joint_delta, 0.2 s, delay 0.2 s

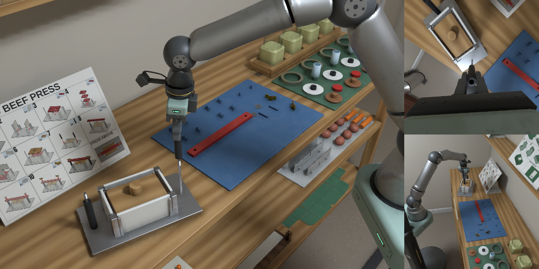R joints 27 32 21 84 -12 61 3, 612 -134 241, 9 -1 -100, -14 -99 0, 19. Torso joints 582. Base. Camera 624 676 892, -7 -77 -63, -99 10 -1

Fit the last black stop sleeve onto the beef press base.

R496505494513494482509482 B500500500
